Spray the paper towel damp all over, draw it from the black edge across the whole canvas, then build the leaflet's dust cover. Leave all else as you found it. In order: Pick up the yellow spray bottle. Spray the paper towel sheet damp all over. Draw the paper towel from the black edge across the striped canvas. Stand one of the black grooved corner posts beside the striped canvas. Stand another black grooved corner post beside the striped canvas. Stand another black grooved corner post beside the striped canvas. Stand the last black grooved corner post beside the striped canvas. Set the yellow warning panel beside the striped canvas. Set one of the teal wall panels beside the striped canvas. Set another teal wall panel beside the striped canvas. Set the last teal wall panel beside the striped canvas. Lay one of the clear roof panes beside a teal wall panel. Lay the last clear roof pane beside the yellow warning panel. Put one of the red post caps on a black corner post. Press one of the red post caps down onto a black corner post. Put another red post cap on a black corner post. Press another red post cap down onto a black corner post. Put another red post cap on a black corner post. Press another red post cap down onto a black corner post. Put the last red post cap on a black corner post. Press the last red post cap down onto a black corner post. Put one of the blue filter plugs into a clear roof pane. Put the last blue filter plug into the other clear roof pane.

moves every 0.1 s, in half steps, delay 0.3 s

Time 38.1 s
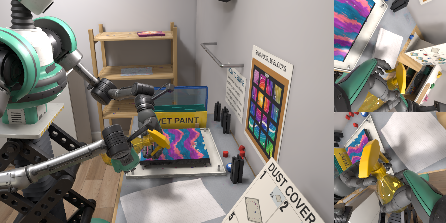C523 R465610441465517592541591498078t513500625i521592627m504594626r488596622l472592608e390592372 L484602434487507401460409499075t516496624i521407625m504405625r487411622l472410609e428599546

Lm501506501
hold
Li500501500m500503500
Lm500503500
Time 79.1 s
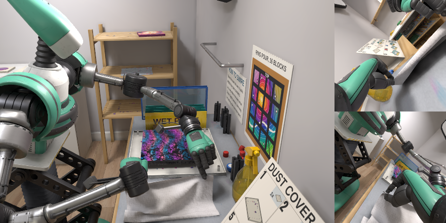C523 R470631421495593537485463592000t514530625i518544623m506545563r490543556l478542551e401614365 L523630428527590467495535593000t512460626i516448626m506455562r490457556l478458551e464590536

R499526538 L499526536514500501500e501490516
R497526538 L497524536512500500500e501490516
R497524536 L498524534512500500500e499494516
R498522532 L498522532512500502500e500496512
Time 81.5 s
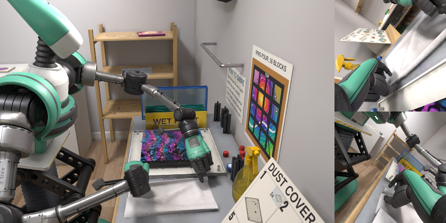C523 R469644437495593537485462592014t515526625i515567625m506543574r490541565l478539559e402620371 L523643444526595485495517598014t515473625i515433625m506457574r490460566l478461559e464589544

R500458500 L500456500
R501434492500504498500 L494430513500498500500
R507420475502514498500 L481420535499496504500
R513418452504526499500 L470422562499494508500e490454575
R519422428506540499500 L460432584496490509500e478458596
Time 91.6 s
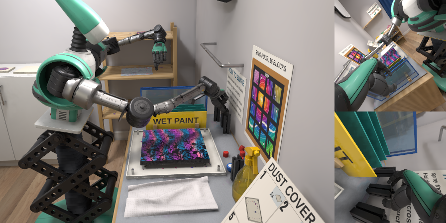C523 R567629557560580501498500600046t515516624i524577625m506577626r490541566l479539560e473600487 L484589612498598479507521598014t515473625i515433625m506457574r490460566l479461560e415570674

Rt500505500i500495500m500495500
Rt500504500i500495500m500495500
Rt500504500i500495500m500495500
Rt500504500i500495500m500494500
Rt500505500i500495500m500494500
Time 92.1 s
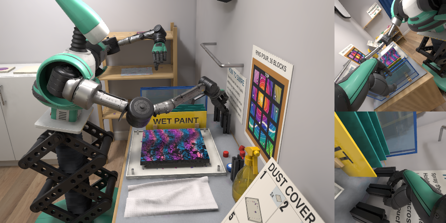C523 R567629557560580501498500600033t515522625i524571625m506571626r490541566l479539560e473600487 L484590612498598479507521598014t515473625i515433625m506457574r490460566l479461560e415570674

Rt500505499i499498500m500498499
Rt501516496i499494498m500494497r500500498l500500498
Rt502526491i498489496m499489495r500500497
Rt503528490i498487496m499487495r500500497l501500497
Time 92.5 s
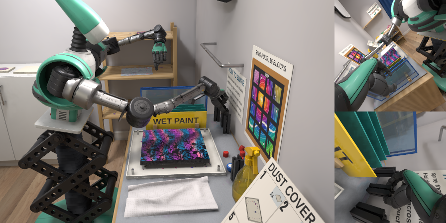C523 R567629557560580501498500600027t515524625i524566626m507566626r490541566l479539560e473600487 L484590612498598479507521598014t515473625i515433625m506457574r490460566l479461560e415570674

Rt503528490i498485496m499485494r500500497
Rr500500497l501501497
Rt502527490i498485495r500500497
Rr500500497l500500498
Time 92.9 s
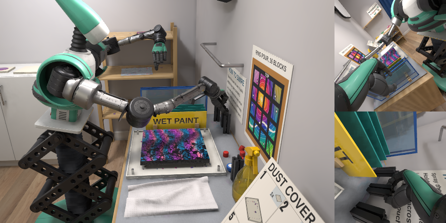C523 R568629557560580501498500600024t515527624i523566625m506566625r490541564l479539558e473600487 L484590612498598479507521598014t515473625i515433625m506457574r490460566l479461560e415570674

Rr500500497l500500498
R496496499
R475478491t502528490r500501498l500501498
R453460477
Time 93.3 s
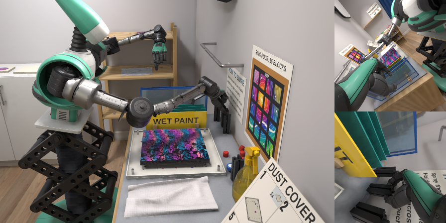C523 R567629557560580501498500600024t515527624i523566625m506566625r490540559l479540554e473600487 L484590612498598479507521598014t515473625i515433625m506457574r490460566l479461560e415570674

R431454455500498502500
R420460438500494502500r499501499l500501499
R417466432500494502500
R422472437500496502500
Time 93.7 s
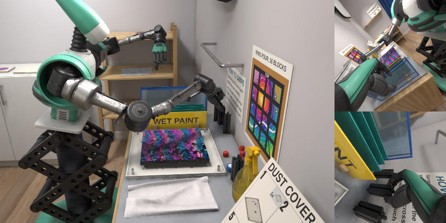C523 R561624554560580501498500600024t515527624i523566625m506566625r490541558l479541552e472602482 L484590613498598479507521597014t515473625i515433625m506457574r490460566l479461560e415570674

R443492455499496504500r500501499
R466510473e478504463
R484518487
R491512494
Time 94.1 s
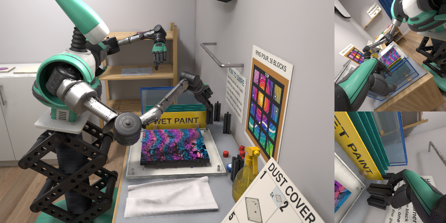C523 R544618540559581504494500600024t515527624i523566625m506566625r490542557l478542551e463606461 L484589612498598479507521598014t515473625i515433625m506457574r490460566l479461560e415570674

hold
R498500500
hold
hold
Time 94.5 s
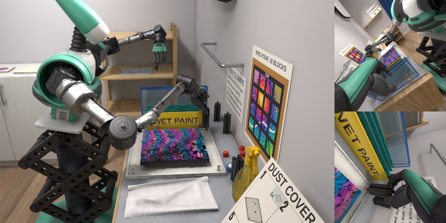C523 R541621539558581504494500600024t515527624i523566625m506566625r490543556l478542551e461607459 L484590612498598479507521598014t515473625i515433625m506457574r490460566l479461560e415570674

R498500498
R496504497
R496508497
R498508500
R500510500
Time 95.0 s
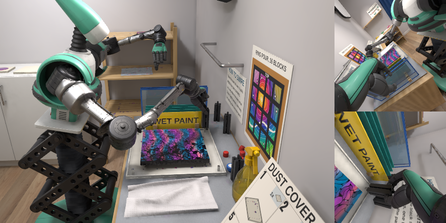C523 R541621538558581504494500600024t515527624i523566625m506566625r490543556l478542551e461607458 L484590612498598479507521598014t515473625i515433625m506457574r490460566l479461560e415570674

R500510500
R498510500
R498508498
R498510498
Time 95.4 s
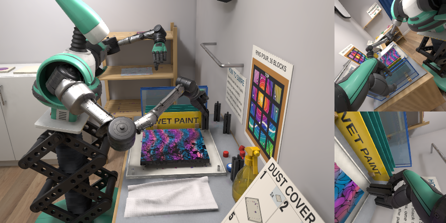C523 R541623538558581504494500600024t515527624i523566625m506566625r490543556l478542551e460608458 L484590612498598479507521598014t515473625i515433625m506457574r490460566l479461560e415570674

R500510500t501528490
R500510500
R500508500
R500508500
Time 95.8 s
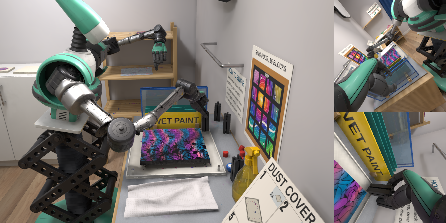C523 R541626538558581504494500600024t515527624i523566625m506566625r490543556l478542551e459609458 L484590612498598479507521598014t515473625i515433625m506457574r490460566l479461560e415570674

R498510500
R498508500
hold
hold
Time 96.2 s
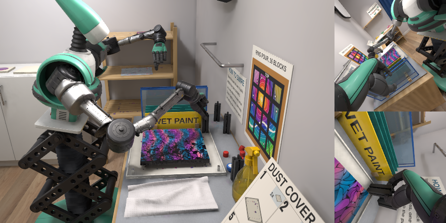C523 R541628538558581504494500600024t514527624i523566625m506566625r490543556l478542551e459609458 L484590612498598479507521598014t515473625i515433625m506457574r490460566l479461560e415570674

Rt501514496i500493498m500493497 L500500500
Rt501500500i500499500m500499500
Rt500499500i500501500m500501500
Rt500499500i500502500m500502500
R500504498t500499500i500502500m500502500
Rt500498500i500503500m500502500
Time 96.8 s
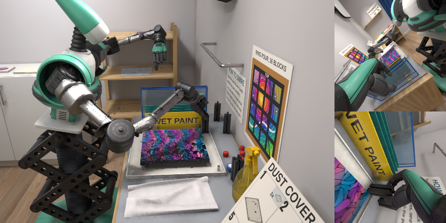C523 R541628538558581504494500600025t514526624i523566625m506566625r490543556l478542551e459609458 L484590613498598479507521598014t515473625i515433625m506457574r490460566l479461560e415570674

Rt501493500i500508500m500508500r500499502l500499501
Ri500507500m500507500r500498506l501497503
Rt501496500i500504500l501498505
Rm500501500l500499503
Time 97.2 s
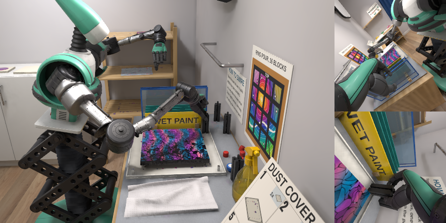C523 R541628538558581504494500600031t514523624i523570625m506569625r490543556l478542551e459610458 L484590612498598479507521598014t515473625i515433625m506457574r490460566l479461560e415570674

Ri501500500r500500502l500500502
Rr500500502l500500502
Rr500500502
Rr500500502
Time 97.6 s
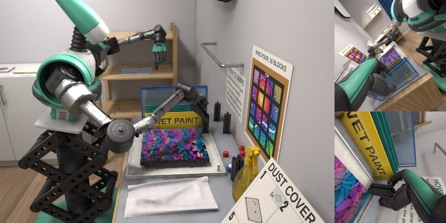C523 R541628538558581504494500600042t515518624i523575625m506576625r490541562l478539556e459610458 L484590613498598479507521598014t515473625i515433625m506457574r490460566l479461560e415570674

Rr500500502l501500502
R500484500t500498500i500502500m500502500
R500458500
R515442505499508504500l500500501
R543446512501522508500
R568464517502536513500
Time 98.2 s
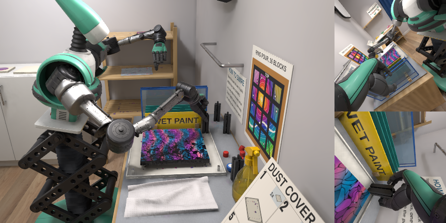C523 R541627538558581504494500600043t515518624i524576625m506576626r490541565l479539559e459609458 L484590613498598479507521598014t515473625i515433625m506457574r490460566l479461560e415570674

R582484519503542515500
R572496515502538513500
R551498511501528508500
R529498507501516504500
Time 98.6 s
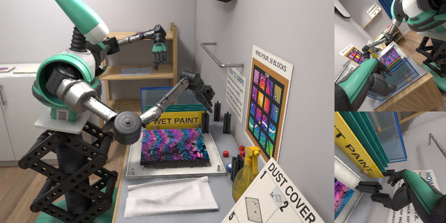C523 R549617540554584496508499600046t515516624i524577625m506577626r490541566l479539560e466604465 L484589612498598479507521598014t515473625i515433625m506457574r490460566l479461560e415570674

R516500503502510502500
R510500500
R506500501500502500500
hold
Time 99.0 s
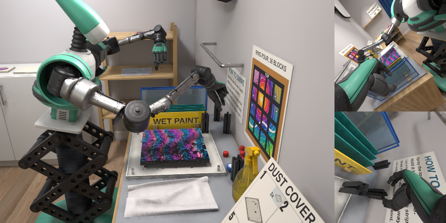C523 R560617542545588487528500596046t515516624i524577625m506577626r490541566l479539560e472599475 L484590613498598479507521598014t515473625i515433625m506457574r490460566l479461560e415570674

hold
hold
R509518498500502500500
R519536495500504500500
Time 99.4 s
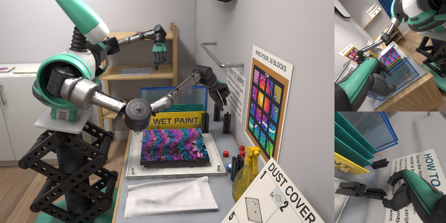C523 R561617542544589486531499595046t515516624i524577625m506577626r490541566l479539560e473598477 L484590613498598479507521598014t515473625i515433625m506457574r490460566l479461560e415570674

R521546494
R521542494
R517536495
R513528496
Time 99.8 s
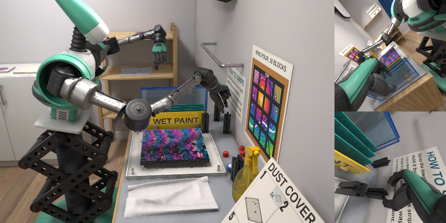C523 R563620542544589486532500595046t515516624i524577625m506577626r490541566l479539560e472599478 L484590612498598479507521598014t515473625i515433625m506457574r490460566l479461560e415570674

R507516497
hold
hold
hold
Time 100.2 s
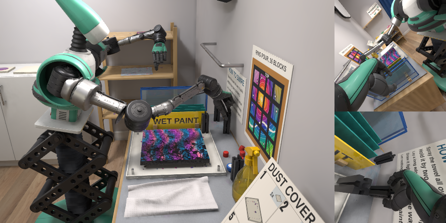C523 R567628541544589486532499595046t515516624i524577625m506577626r490541566l479539560e472601480 L484590613498598479507521598014t515473625i515433625m506457574r490460566l479461560e415570674

hold
Rt500503500i500497500m500497500
Rt500505500i500495500m500495500
Rt500505500i500495500m500495500
Rt500505500i500495500m500495500
Rt500504500i500495500m500495500
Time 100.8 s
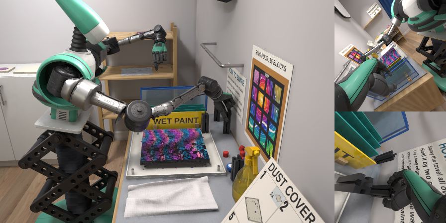C523 R567629540544589485532500595043t515518624i524576625m506576626r490541566l479539560e472601480 L484590613498598479507521598014t515473625i515433625m506457574r490460566l479461560e415570674

Rt500504500i500495500m500495500
Rt500504500i500495500m500494500
Rt500504500i500494500m500494500
Rt500501500i500499500m500499500
